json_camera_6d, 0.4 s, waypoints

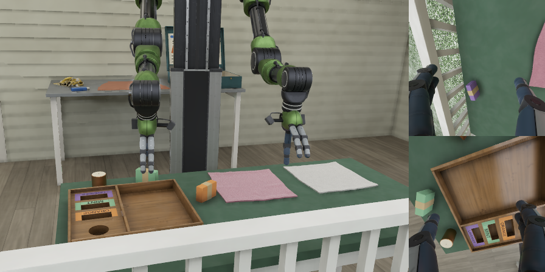R -177 74 1210, -3 96 28, 12 28 -95, 126, tips 0 -75 146, 12 74 147, -12 74 147. L 273 63 1178, 3 98 -21, -12 21 97, 126, tips 0 75 145, 12 -74 147, -12 -74 147. Base. Camera 575, 3 -96 -28
{"right": {"position": [-0.177, 0.074, 1.210], "rotation": [0.992, -0.006, 0.125, 0.121, 0.285, -0.951], "gripper": 0.126, "thumb": [0.000, -0.075, 0.146], "index": [0.012, 0.074, 0.147], "middle": [-0.012, 0.074, 0.147]}, "left": {"position": [0.273, 0.063, 1.178], "rotation": [-0.992, 0.006, -0.124, -0.120, 0.210, 0.970], "gripper": 0.126, "thumb": [0.000, 0.075, 0.145], "index": [0.012, -0.074, 0.147], "middle": [-0.012, -0.074, 0.147]}, "base": [0.000, 0.000, 0.000]}

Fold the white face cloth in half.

{"right": {"position": [-0.164, 0.071, 1.211], "rotation": [0.915, -0.178, 0.362, 0.398, 0.260, -0.880], "gripper": 0.110, "thumb": [0.000, -0.063, 0.146], "index": [0.012, 0.061, 0.147], "middle": [-0.012, 0.061, 0.147]}, "left": {"position": [0.278, 0.059, 1.182], "rotation": [-0.976, 0.029, -0.216, -0.207, 0.192, 0.959], "gripper": 0.111, "thumb": [0.000, 0.063, 0.145], "index": [0.012, -0.062, 0.147], "middle": [-0.012, -0.062, 0.147]}, "base": [0.000, 0.000, 0.000]}
